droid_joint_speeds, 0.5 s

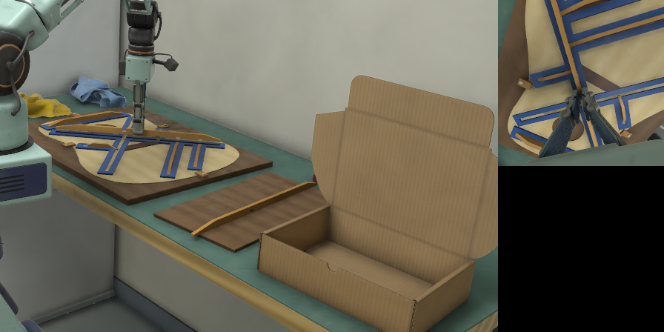R joints -19 54 25 76 -25 55 -92, 528 333 58, 0 0 -100, -62 -78 0, 7. Torso joints 357. Base. Camera -408 -1232 633, 60 72 -34, 78 -62 8

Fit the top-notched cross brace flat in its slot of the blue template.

[-0.02, 0.05, -0.02, -0.02, -0.02, -0.03, 0.01, 1.00, 0.000, 0.000, 0.000, 0.000]
